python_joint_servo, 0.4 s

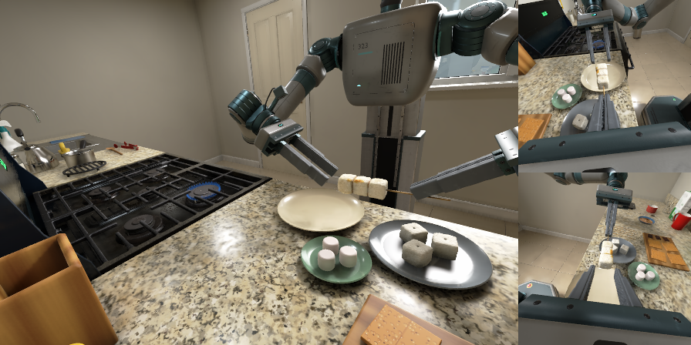R joints 49 16 -39 89 -95 80 -47, 630 63 100, -8 81 -58, 100 10 0, 46. L joints 45 54 -42 94 -67 70 -62, 614 237 96, 8 -82 -57, -100 -10 0, 2. Torso joints 775. Camera 1071 296 308, -66 -66 -36, -67 73 -11
right.servo_j([0.848, 0.280, -0.673, 1.545, -1.652, 1.404, -0.818])
right.gripper.move(0.046)
left.servo_j([0.788, 0.939, -0.736, 1.639, -1.172, 1.225, -1.077])
left.gripper.move(0.002)
torso.move(0.775)

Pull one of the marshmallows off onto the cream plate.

right.servo_j([0.846, 0.283, -0.672, 1.554, -1.651, 1.405, -0.813])
left.servo_j([0.787, 0.939, -0.736, 1.642, -1.173, 1.222, -1.075])
left.gripper.move(0.000)
